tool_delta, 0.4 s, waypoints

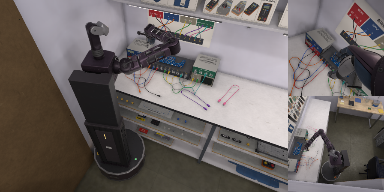R 7 938 1343, -12 99 -7, 25 10 96, 40, tips 12 13 105, 18 66 105, 3 66 105, -10 66 102, -23 68 92. Base. Camera 2125, -2 76 65, 100 3 0

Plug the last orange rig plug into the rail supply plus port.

R500500499500500500501t500500500i500500500m500500500r500500500l500500500 B499498512
